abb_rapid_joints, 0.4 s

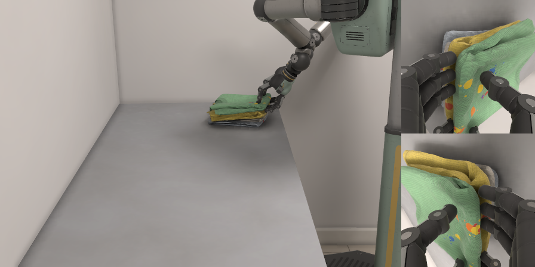R joints 77 60 -121 118 -12 -35 -80, 515 -203 96, 56 26 -79, -75 -25 -61, 27, tips 0 -23 145, 23 21 147, 0 22 147, -23 21 147. L joints 85 -21 -125 88 -80 -34 44, 476 -82 98, 60 14 -79, 75 25 61, 29, tips 0 24 145, 23 -23 147, 0 -23 147, -23 -22 147. Torso joints 840. Base. Camera -515 1925 763, 52 -79 -33, -84 -54 -3
T_ROB_R: MoveAbsJ [77.2,60.0,-120.6,118.3,-11.9,-35.5,-79.6], vmax, fine, tool0;
T_ROB_R: g_MoveTo 26.6;
T_ROB_R: Set_thumb [0.0,-22.7,145.3];
T_ROB_R: Set_index [23.0,21.3,146.9];
T_ROB_R: Set_middle [0.0,21.6,146.8];
T_ROB_R: Set_ring [-23.0,21.2,146.7];
T_ROB_L: MoveAbsJ [85.2,-21.1,-125.0,87.6,-79.8,-34.4,44.2], vmax, fine, tool0;
T_ROB_L: g_MoveTo 28.9;
T_ROB_L: Set_thumb [0.0,23.9,145.0];
T_ROB_L: Set_index [23.0,-22.5,146.7];
T_ROB_L: Set_middle [0.0,-22.6,146.8];
T_ROB_L: Set_ring [-23.0,-22.5,146.6];
Set_torso [839.6];
Set_base [0.0,0.0,0.0];

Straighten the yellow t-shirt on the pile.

T_ROB_R: MoveAbsJ [79.4,60.8,-119.9,120.2,-19.6,-34.8,-74.7], vmax, fine, tool0;
T_ROB_R: g_MoveTo 33.8;
T_ROB_R: Set_thumb [0.0,-26.2,145.3];
T_ROB_R: Set_index [23.0,24.9,146.9];
T_ROB_R: Set_middle [0.0,24.7,146.7];
T_ROB_R: Set_ring [-23.0,24.7,146.7];
T_ROB_L: MoveAbsJ [85.8,-20.0,-122.6,89.9,-80.0,-32.6,44.1], vmax, fine, tool0;
T_ROB_L: g_MoveTo 34.3;
T_ROB_L: Set_thumb [0.0,27.2,144.9];
T_ROB_L: Set_index [23.0,-25.3,146.7];
T_ROB_L: Set_middle [0.0,-25.3,146.8];
T_ROB_L: Set_ring [-23.0,-25.4,146.5];
Set_base [0.0,0.2,0.0];
